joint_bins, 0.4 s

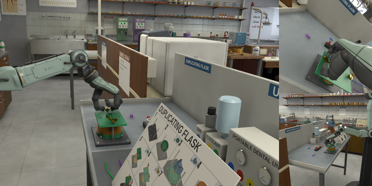R joints 37 -12 116 -14 -69 22, 396 -270 86, 0 -1 -100, 53 -85 1, 10, tips 22 35 128, 24 77 131, 8 52 88, -14 48 78. Torso joints 821. Base. Camera -638 -717 465, 93 28 -25, 29 -96 3

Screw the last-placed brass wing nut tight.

128 130 142 129 112 124 30 128 125 129 127 130 128 128 128 128 128 128 129 128 128 128 128
